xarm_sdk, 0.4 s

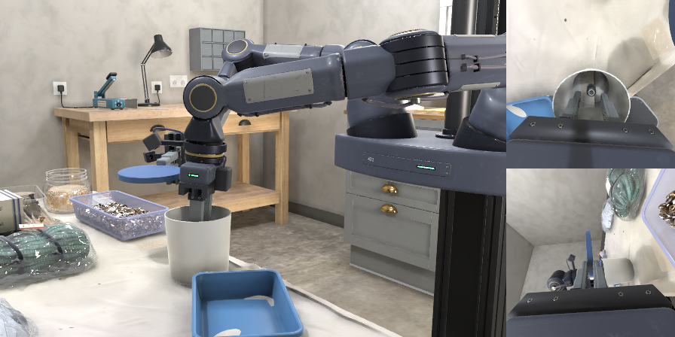R 585 -270 873, 74 67 -4, -3 -2 -100, 9. L 629 -67 795, 6 -6 -100, -74 -67 0, 36. Camera 1050 620 1042, -60 -78 -17, -79 61 0
right.set_servo_cartesian([585.3, -269.7, 873.2, -92.1, 0.0, -47.9])
right.set_gripper_position(72)
left.set_servo_cartesian([628.6, -67.5, 795.1, -179.8, -5.0, -47.6])
left.set_gripper_position(280)

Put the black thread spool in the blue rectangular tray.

right.set_servo_cartesian([585.2, -269.5, 873.3, -92.0, 0.0, -47.8])
right.set_gripper_position(3)
left.set_servo_cartesian([630.8, -68.9, 761.9, -179.8, -4.9, -47.6])
